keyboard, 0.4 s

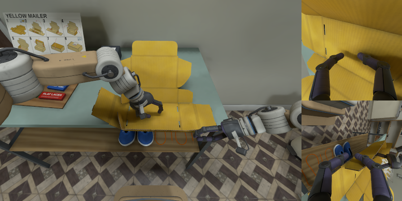R 185 494 228, -79 61 5, -61 -79 4, 14, tips 0 -16 146, 0 15 146. L 10 495 337, 41 91 10, -88 42 -21, 34, tips 0 22 143, 0 -28 147. Base. Head 0 50. Camera 520, 0 77 64, 100 0 0

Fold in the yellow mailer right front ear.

R> a12 r13 w36 L> d1 z11 thumb 0 6 3
